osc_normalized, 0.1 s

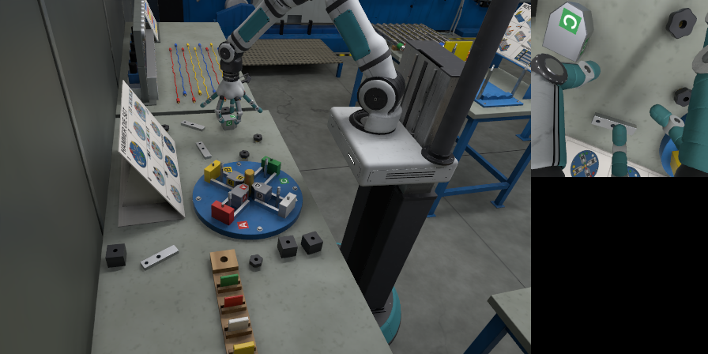R 471 -322 106, -1 1 -100, 21 98 1, 74, tips 0 -45 147, 111 -36 131, 26 36 146, -26 36 147, -113 -37 129. Base. Camera 602 956 835, -17 -76 -62, -98 16 8

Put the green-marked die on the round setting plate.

[-0.005, -0.132, -0.022, 0.001, 0.003, 0.172, 0.07, 0.000, 0.000, 0.000, 0.000, 0.000, 0.000, 0.000, 0.000, 0.000, 0.000, 0.000, 0.000, 0.000, 0.000, 0.000, 0.000, 0.000, 0.000]
